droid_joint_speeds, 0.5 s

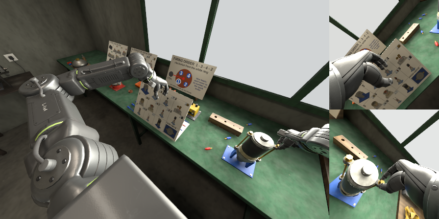R joints 111 41 -123 105 62 -54 78, 579 -170 244, 0 0 -100, 100 -2 0, 0, tips 9 30 104, 14 49 105, 5 36 57, -8 33 51, -17 33 46. L joints 110 90 -101 122 80 -63 25, 454 358 317, 0 0 -100, -98 17 0, 33, tips 12 -16 105, 20 -62 105, 5 -63 106, -8 -34 55, -18 -33 50. Torso joints 751. Base. Camera 117 54 664, 55 45 -71, 64 -77 0

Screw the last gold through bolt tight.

[-0.02, -0.19, 0.03, -0.07, 0.07, -0.46, 0.65, 1.00, 0.000, 0.000, 0.000, 0.000, 0.000, 0.000, 0.000, 0.000, -0.005, 0.000, 0.000, -0.004, -0.001, 0.002, -0.005, 0.00, 0.00, 0.00, 0.01, 0.00, 0.00, 0.00, 0.58, 0.000, 0.000, 0.000, 0.000, 0.000, 0.000, 0.000, 0.000, 0.000, 0.000, 0.000, 0.000, 0.000, 0.000, 0.000, 0.000, 0.000, 0.000, 0.000]
